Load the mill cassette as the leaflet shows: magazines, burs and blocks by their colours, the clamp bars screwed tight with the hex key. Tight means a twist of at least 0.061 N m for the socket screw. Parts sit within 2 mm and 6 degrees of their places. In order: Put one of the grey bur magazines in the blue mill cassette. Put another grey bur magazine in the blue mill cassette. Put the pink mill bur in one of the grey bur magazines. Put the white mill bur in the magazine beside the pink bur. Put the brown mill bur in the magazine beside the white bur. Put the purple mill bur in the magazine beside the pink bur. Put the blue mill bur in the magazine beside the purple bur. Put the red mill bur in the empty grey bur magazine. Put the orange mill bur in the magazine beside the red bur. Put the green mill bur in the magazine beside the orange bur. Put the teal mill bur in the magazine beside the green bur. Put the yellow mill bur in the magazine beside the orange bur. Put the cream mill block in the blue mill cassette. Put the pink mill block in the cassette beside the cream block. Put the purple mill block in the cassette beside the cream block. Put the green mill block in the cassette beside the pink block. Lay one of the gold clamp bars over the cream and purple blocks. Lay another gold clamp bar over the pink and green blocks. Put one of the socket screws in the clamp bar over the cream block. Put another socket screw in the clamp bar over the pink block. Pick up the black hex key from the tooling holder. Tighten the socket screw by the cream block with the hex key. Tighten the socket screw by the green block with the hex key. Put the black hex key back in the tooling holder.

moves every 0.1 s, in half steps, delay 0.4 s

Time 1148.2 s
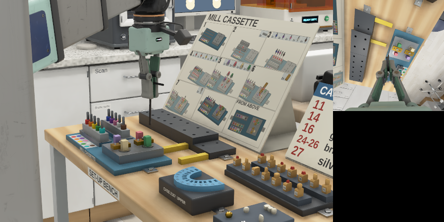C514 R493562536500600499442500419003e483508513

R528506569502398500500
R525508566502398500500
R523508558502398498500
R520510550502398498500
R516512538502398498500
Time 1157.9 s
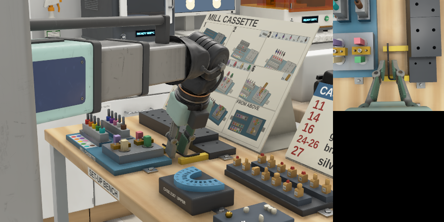C514 R507590525479591537586499550017e504537484

R436408503474500487540
R424418502474500487540
R416430503468500483500
R412446502461500478500
R428464502464500480500
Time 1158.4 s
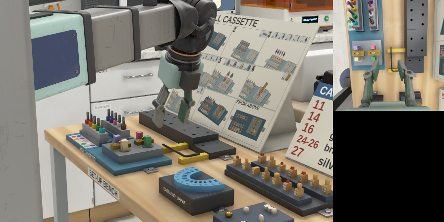C514 R501569525485595526587500550057e494515490

R456480501476500487500
R482492500
hold
hold
hold
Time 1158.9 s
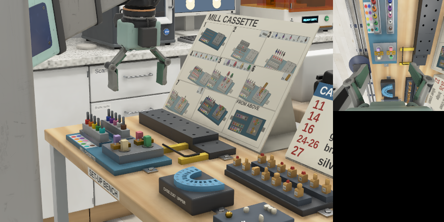C514 R484556525499600503587500550096e475504501

hold
hold
hold
hold
hold
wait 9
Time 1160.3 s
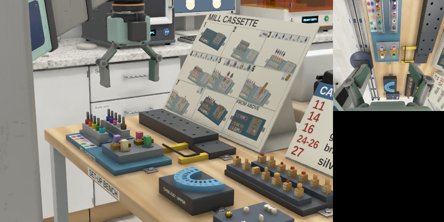C514 R483556525500600500587500550096e474503502

hold
hold
hold
hold
hold
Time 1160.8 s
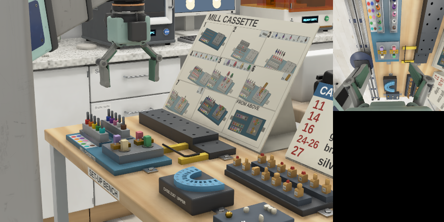C514 R483556525500600500587500550096e474503502

done
